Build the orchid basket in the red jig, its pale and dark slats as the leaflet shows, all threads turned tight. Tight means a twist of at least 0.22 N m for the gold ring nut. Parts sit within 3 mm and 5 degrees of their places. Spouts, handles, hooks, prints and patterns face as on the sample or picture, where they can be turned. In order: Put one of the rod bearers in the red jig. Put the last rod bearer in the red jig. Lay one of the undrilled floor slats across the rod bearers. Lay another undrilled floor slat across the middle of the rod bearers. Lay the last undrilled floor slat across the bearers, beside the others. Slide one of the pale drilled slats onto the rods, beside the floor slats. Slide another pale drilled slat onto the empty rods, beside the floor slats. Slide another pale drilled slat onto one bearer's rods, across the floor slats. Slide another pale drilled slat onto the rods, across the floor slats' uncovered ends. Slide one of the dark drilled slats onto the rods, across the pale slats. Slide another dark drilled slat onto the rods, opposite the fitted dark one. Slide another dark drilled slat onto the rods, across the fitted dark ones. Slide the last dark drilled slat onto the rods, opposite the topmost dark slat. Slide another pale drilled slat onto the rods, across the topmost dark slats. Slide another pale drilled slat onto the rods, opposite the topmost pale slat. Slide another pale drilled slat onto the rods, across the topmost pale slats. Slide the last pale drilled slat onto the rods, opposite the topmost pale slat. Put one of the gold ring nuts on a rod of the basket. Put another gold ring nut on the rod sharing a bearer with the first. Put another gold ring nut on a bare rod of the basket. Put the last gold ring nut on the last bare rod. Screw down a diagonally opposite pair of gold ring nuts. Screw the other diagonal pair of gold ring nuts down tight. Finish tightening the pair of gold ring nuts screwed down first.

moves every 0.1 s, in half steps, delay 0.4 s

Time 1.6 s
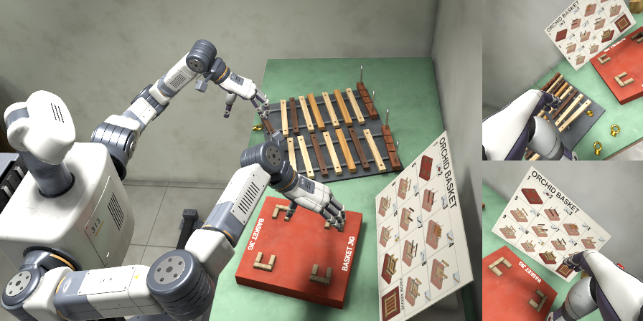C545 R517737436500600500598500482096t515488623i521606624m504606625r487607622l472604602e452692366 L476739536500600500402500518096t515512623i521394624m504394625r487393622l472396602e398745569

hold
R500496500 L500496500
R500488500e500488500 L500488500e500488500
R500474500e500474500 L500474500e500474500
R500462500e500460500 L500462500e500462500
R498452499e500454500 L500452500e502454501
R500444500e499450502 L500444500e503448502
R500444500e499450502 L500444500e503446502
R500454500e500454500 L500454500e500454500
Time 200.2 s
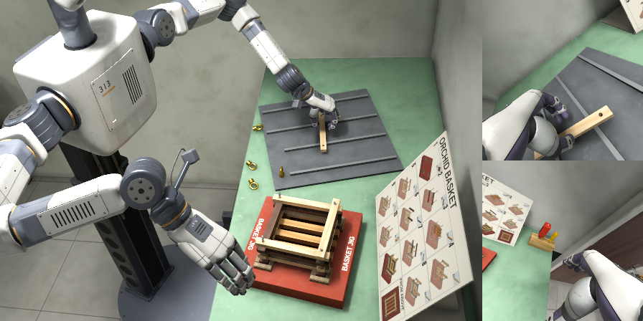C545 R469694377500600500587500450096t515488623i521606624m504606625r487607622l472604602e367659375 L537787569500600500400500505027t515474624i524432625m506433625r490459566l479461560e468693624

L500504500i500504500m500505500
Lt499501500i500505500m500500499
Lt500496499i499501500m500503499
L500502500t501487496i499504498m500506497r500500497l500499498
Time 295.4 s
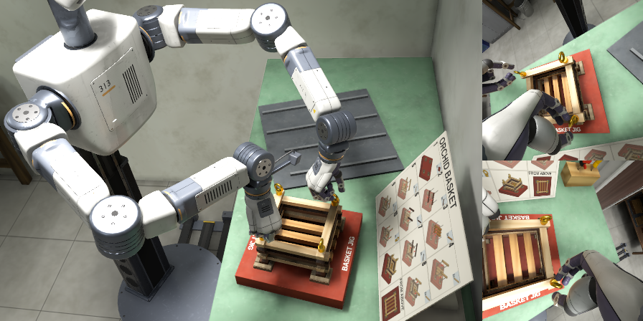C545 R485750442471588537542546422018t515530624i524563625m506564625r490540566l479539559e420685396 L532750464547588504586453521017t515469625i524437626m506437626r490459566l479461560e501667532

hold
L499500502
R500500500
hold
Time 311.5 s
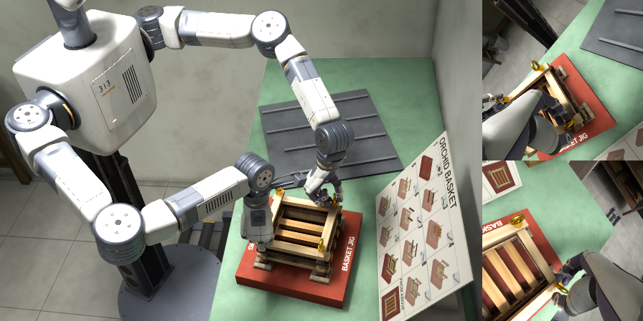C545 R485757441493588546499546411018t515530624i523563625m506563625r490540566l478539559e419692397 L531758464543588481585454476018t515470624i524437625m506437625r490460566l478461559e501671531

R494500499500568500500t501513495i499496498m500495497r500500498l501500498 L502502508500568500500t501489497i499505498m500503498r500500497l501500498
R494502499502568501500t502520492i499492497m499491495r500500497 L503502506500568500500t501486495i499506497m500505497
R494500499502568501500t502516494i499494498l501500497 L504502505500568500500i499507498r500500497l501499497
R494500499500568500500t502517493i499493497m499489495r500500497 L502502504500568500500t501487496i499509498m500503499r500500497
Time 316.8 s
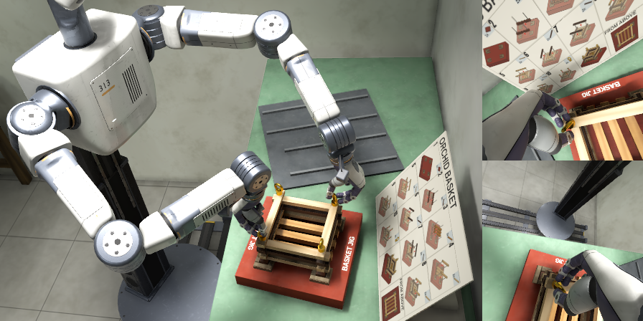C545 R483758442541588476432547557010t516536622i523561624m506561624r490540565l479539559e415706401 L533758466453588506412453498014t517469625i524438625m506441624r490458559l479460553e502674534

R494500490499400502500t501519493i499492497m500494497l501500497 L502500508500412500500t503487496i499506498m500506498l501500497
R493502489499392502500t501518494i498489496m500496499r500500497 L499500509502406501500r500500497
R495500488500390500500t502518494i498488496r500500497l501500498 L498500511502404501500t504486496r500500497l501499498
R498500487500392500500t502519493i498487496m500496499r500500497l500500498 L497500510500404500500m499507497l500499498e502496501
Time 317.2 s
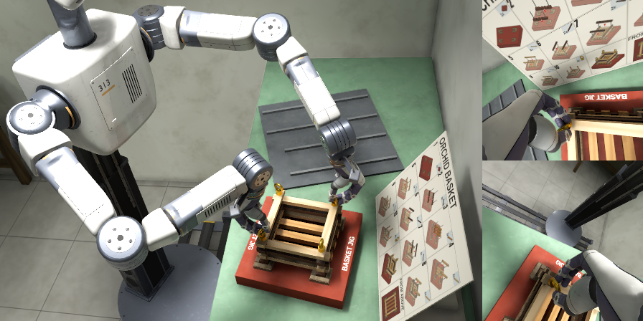C545 R484757444546588489419547535010t516533623i523559625m506558624r490540566l479539559e416705401 L533758465453588492416453472008t514465624i523441625m506441624r490460565l479461559e502674532

R501500487500390500500t502522492i498486495m500495498l500500498 L495500509500402500500i500501500r500500497l500500498e502494501
R503502488498390499500t503523491i498485494m500493497r500501498l500501498 L495500509500402500500t504487496l500500498
R507502488498390499500i498485494r500501498l500501498 L493500508501402503500t504489496m500506497r500499497l500499498
R509502489501390498500t503518493i499489496m500495498r500501498l500501498 L493502505499402502500t503490496l500499498
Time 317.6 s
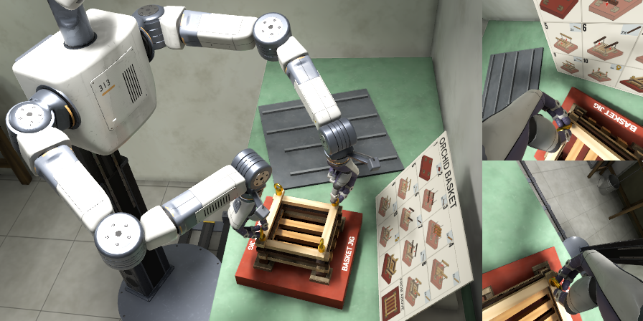C545 R483757444542588520415547475005t515536623i523559625m506553622r490540562l479539556e417700399 L534758465466588467447453429006t514464624i523445624m507441625r490460562l479461556e502674533

R512502491501402498500t502513495i499494498m500499500r499501498l500501498 L494502503499404502500t503491497r500499498
R510504494501438498500t501509497i499496499m500504502r499501498 L494502503499404502500r500499498l500499499
Rt501505498i499498499m500506503l500501499 L495502501499414502500t502488496i500503499m499506498
R504504500500496500500t501502500i500499500r500501499l500501499 L497502501500444500500t502487496r500499499
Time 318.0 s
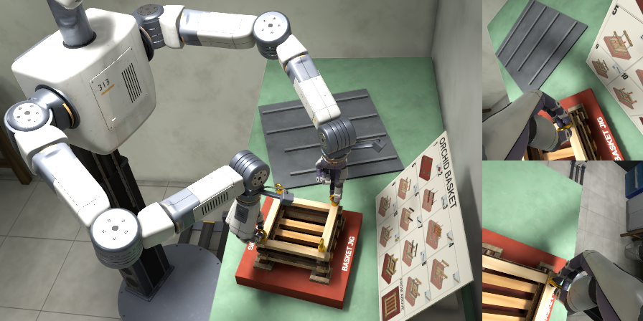C545 R481757442517588543454546424000t515538623i523555624m506551621r491541559l479540554e417694397 L533758466493588454501453411006t515464624i523445624m506441625r490459559l479460553e502674533

Rt501501500m500506503r500501500
Rm500504502r500500501l501499501
Rt500502499r500500502l501499502
Ri500501501l501499502 Lt502490497i499502499m500504498
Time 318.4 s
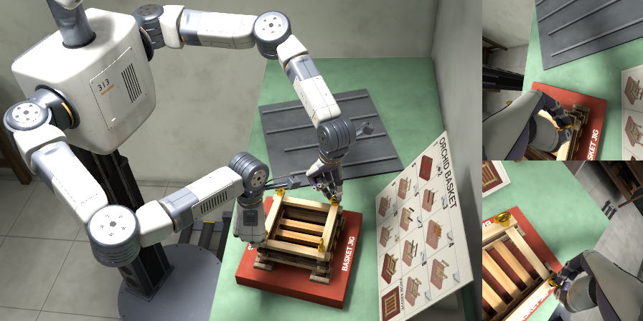C545 R481757441497588547492546412000t516538623i523555624m506550621r490542557l478541552e417691396 L533758467521588458552453429006t516464624i523445624m506442624r490458556l478458551e502674535

Rt500501500i499500500l500501500 Lt501495499i500501500m500502500
Rt500500501i500500499r500500498l500500499 Lt500501500i500499500m500499500
Rt501497500i500502499m500502500r500500498 Lt500502500i500497500m500497500
Rt501495500i501504500m500505500l500500499 Lt500504500i500495500m500495500
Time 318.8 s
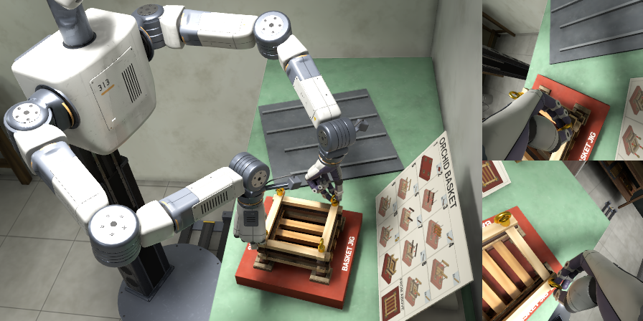C545 R482757441496588546492546412004t515536624i523555625m506556624r490542558l479541552e417691396 L533758467526588461560454434005t516464624i523445624m506443624r490458556l478458551e502674535

Rt500493500i500509501m500509501r500500502l500500502 L500500500t500506500i500492501m500493501r500502502l500501501
Rm500508501r500497503l500500503 Lm500494501r500502506l500500503
Ri500507501r500499506l500499503 Lm501493501l500501503
Rt500498500i501506501l501497504 Li500498500m501494501l501502506
Ri501506501r500500503l501498503 Lm500497501r500500502
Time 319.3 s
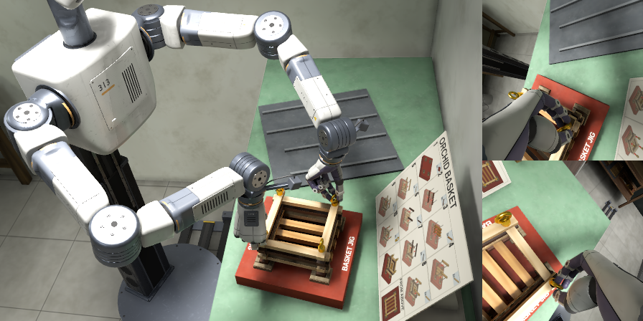C545 R482758441497588547492546412009t516534624i523557624m506558624r490542557l478541552e417692396 L533758467526588461559454434011t515467624i523442624m506440624r490458556l478458551e502674535

Ri501507501r500500502l501499504 Lm500501500r500500502l500500503
R500502500500508500500r500500502l500500502 L501500498500508500500r500500502l500500502
R499500502500518500500i500501500r500500502 L503500499500518500500r500500502
R499496502500522500500i500498500l500500501 L503496499500524500500r500500502
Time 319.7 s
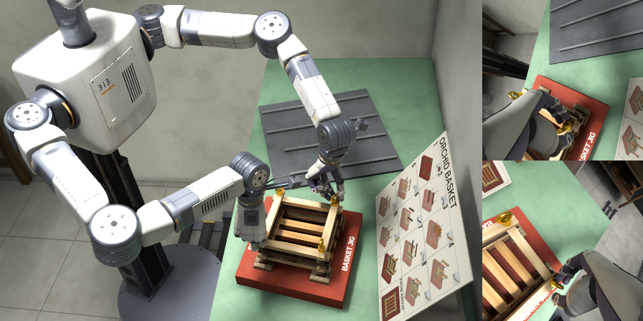C545 R482757442497588547492546412020t515529624i523562625m506566625r490540562l478540556e417691396 L533758467526588460559453434022t515472624i523435625m506433625r490460562l478460555e502674535

R497492501500520500500r500500501 L502492501500522500500r500500502
R497482501500514500500i500498500 L502482501500514500500
R498472499 L502472501
R500462500 L500464500
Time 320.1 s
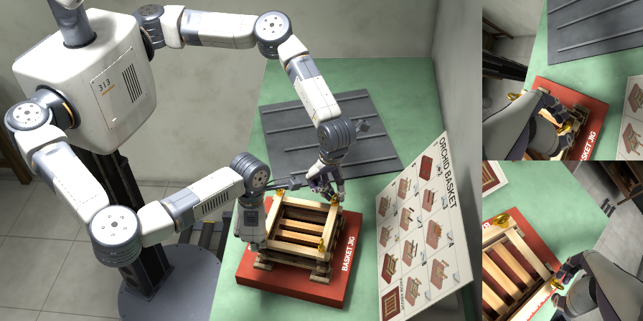C545 R482757442499588547487546412024t515528624i524569625m506566625r490540565l479539559e417692396 L533758467524588459556453431023t515472624i523435625m506434625r490460564l478461559e502674535

R502458501 L500458500
R512462495500516500500 L485460505500514500500e503466515
R529468489500538500500 L466464515500536500500
R547478483500562500500 L444476525500560500500
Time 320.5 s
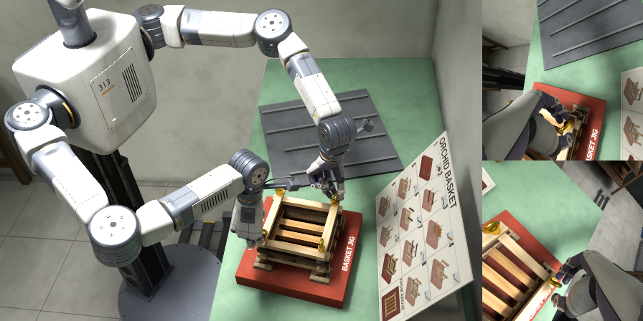C545 R482754442504588547478546414023t515528624i524566625m506566625r490540566l479539560e417691396 L533755467519588457548453426023t515472624i523435625m506434625r490460566l479461559e502673535

R558486480500580500500 L432484530499578502500
R560494479500592500500 L425494530499590502500
R559498481500596500500t500502500i500498500m500498500 L426498529500596500500t500498500i500501500m500502500
R559500481500598500500t500505499 L425500526500596500500t500497500m500501500
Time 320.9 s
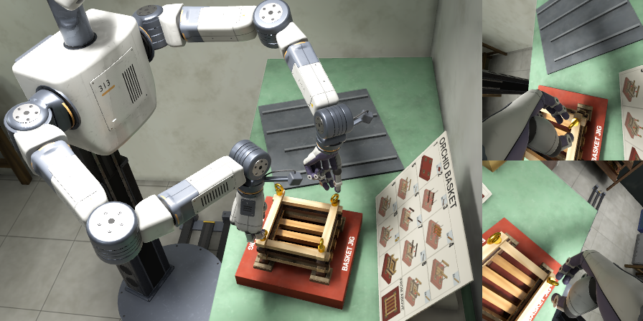C545 R484747441509588546469546417023t515528624i524566625m506566625r490540566l479539560e418688396 L530747468515588455540453421023t515472624i523435625m506434625r490460566l479461559e503667539

R559502481500598500500t500501500m501500500 L426502524500592500500t500499500i501500500e500484523
R563502483499596497500t500506499i499497499m500498499l500501499 L430504522502582501500t500497499i500501500m500501500
R565502484499594497500t500499500i500499500m500499500l500501500 L435508520502570501500t499500500i500500501
R560504484500584500500t500504499i499497499m500497499 L449512517500550500500t500497500i500501500
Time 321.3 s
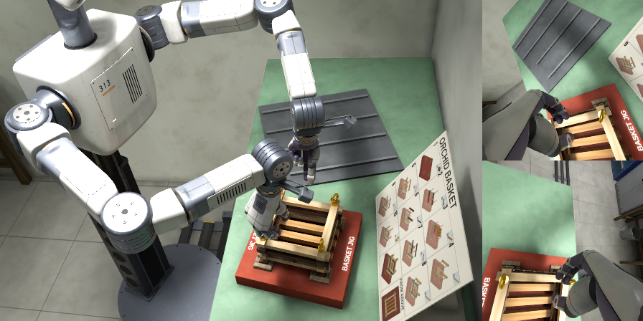C545 R495745437530588536433546442023t515528624i524566625m506566625r490540566l479539560e425689402 L517745473492588453499453412023t515472624i523435625m506434625r490460566l479461559e504662548

R556506484500570500500t501511497i499494499m500495499r500500497l501500498 L466516510500532500500t501492498i500503499m500504499r500500498l500500498
R542512487500550500500t500499500i500501500m500501500r499500500l501500500 L485512505500516500500t500501500i500501500m500501500r499500500l501500500
R528514491498534499500t499495501i501503501m500502501r500500501 L495506501l500500501
R515512495498518499500t499492502 Lr500500501
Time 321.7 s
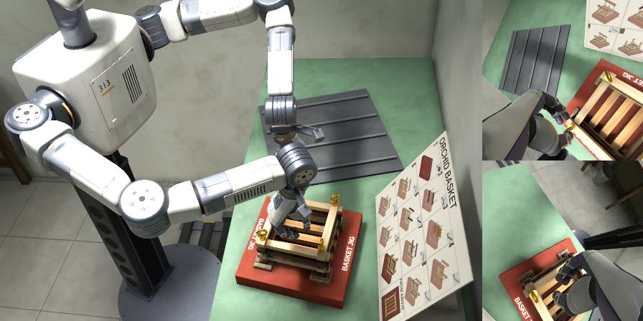C545 R509745432547588507412547501015t515533624i523563625m506563624r490540566l478539559e432689411 L501746478465588468446453430018t515469624i524435625m506436625r490460566l479461559e504660552

hold
hold
hold
R498514499500512500500 L500514500
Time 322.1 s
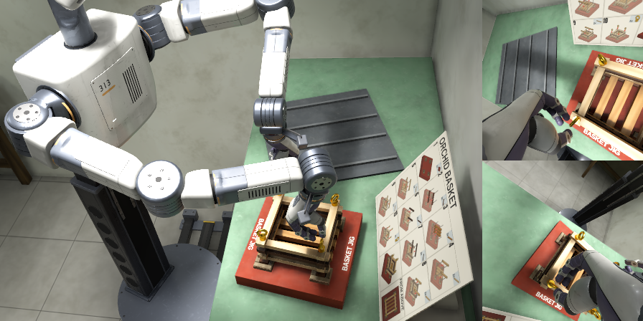C545 R518747429545589489418546534013t515534623i523562625m506562624r490540565l479539559e439688422 L496748480461588473436453439015t515467624i524437625m506438625r490460566l479461559e504660553

R498526499500520500500 L501526498
R498536499500518500500 L498536499
R500534500 L499534497
R500530500 L500528500
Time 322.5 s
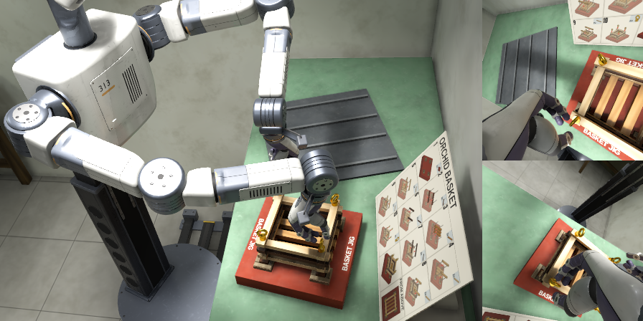C545 R519748429545588487419547536018t515530624i524563625m506563625r490540566l479539559e439688423 L496748480461588473436453439018t515470624i524436626m506437625r490460566l478461560e504660553

R499522502 L500522500500498500500
R500512500
hold
L500500500
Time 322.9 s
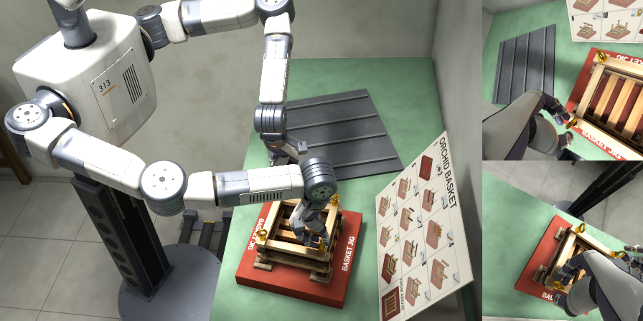C545 R518754428544588483423547544018t515530624i524563625m506563625r490540566l479539559e439691424 L496754480461588473436453439018t515470624i524436626m506437625r490460566l478461560e505664552

hold
hold
R501498505501542498500t501504500i500498500m500499500 L504500498500542500500t500498500i500502500m500501500
R503498511501584498500t502514496i499493498m500494498r500500498l500500498 L507500495500584500500t501493499i500504499m500503499r500500499l501500498e499490497
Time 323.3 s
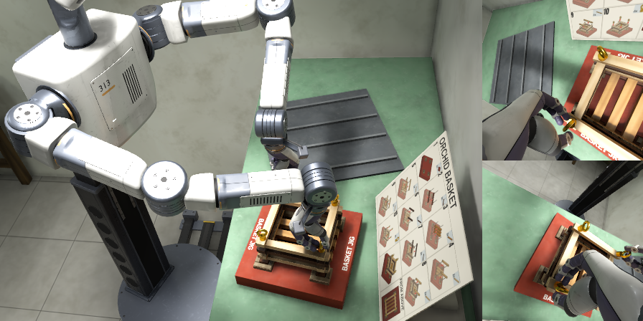C545 R518757428544588483423547544018t515530624i524563625m506563625r490540566l479539559e439692425 L496757480461588473437453438018t515470624i524436626m506437625r490460566l478461560e505665551

R502500513500608500500t501506499i499497499m500497499r500500499l500499500 L508500493500608500500t500498500i500502500m500501500r499500500l501500500e499490497
R505502512502612501500t500506498i499497499m500497499r500500498l500500499 L507500492500610500500t501493498i499503499m500503499r500500499l500500499e499492497
R506502513502612501500t500505499i500499500m500497499r500501498l500500498 L507502492500610500500t501488496i499505498m500504498r500500497l500500497e499496497
R507500511500600500500t500505499m500498500r500500498l500500498 L505500491498598499500t501489496r500500498l501500498e499496497
R502496504500532500500t500502500i500501500m500499500r500500501l500499500 L503496499498530499500t500493498i500503499m500501500l501500499
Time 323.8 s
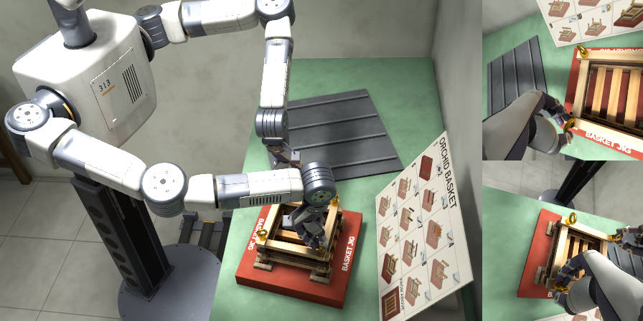C545 R518756429536588469443547568010t516535623i523559624m506561624r490540565l479539559e439692424 L496757480454588488420453464014t515468624i524439625m506439625r490460566l479461559e505665551

R497490498501456498500t500499500i500502500m500502500l500500502 L499490506500456500500t500501500i500499500m500496502r500500502l500500502
R494478494501402498500 L497478510500400500500t500505501i500498500m500494502
R493470492498382499500 L494468510500382500500i500497501r500500502e499486509
R495468485498376499500 L491466508500376500500l500500501e499484506
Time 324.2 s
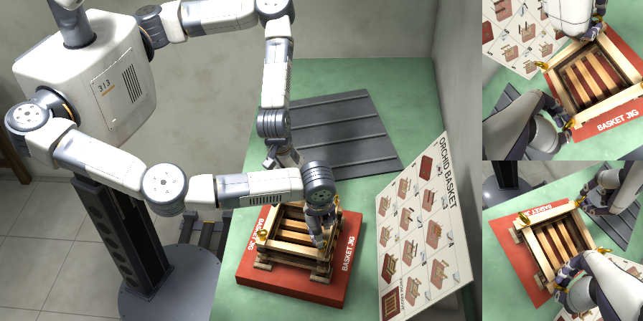C545 R518757430511588454494547588008t516535623i523558624m506560624r490541563l479539557e439693425 L497757479456588517413453517009t515465623i523439625m506442623r490460563l479461557e505664550

R497470485500376500500 L489472507502376501500t500502501e499484506
R500482484499376502500t500499500i500501500 L488484505501376503500
R505492487499378502500t500497501i500502501m500501501r500500501 L489494503502378501500
R508500491499378502500i500503501 L491500499500378500500
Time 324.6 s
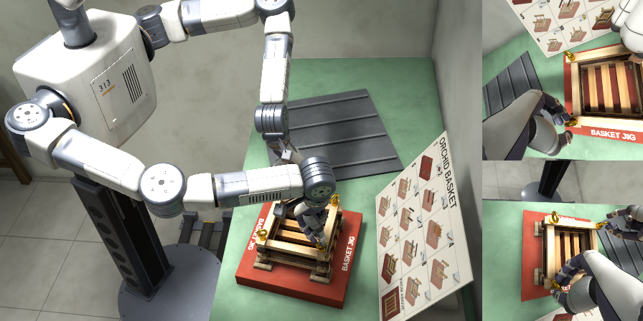C545 R518753429531588464454547576011t516535624i523560624m506561624r490540565l478539559e438691423 L497753480453588494415453475016t515468624i524438625m506437625r490460565l478461559e505662552

R509500492500376500500t499497501m500501501 L490500497500378500500e500502496
R509500492500376500500m500501500 L489500496500376500500
R511500493500378500500 L489500491500376500500
R513502498500378500500t500499500 L492500491502378501500
